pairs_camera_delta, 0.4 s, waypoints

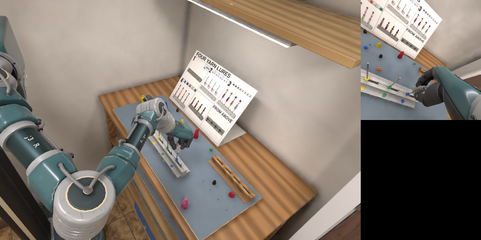R -7 94 824, -7 76 64, 91 -21 35, 12, tips 16 32 125, 24 59 125, 7 59 126, -10 42 58, -22 41 53. Camera 750, 10 -75 -66

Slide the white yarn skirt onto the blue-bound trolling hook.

position x=-4 y=+35 z=+31 rotation rx=+0.1 ry=+0.1 rz=-0.1 grip=-12 thumb thumb_x=+0 thumb_y=+9 thumb_z=-2 index index_x=+0 index_y=-2 index_z=-1 middle middle_x=-1 middle_y=-6 middle_z=-2 ring ring_x=+0 ring_y=+0 ring_z=+0 little little_x=+1 little_y=+0 little_z=+0
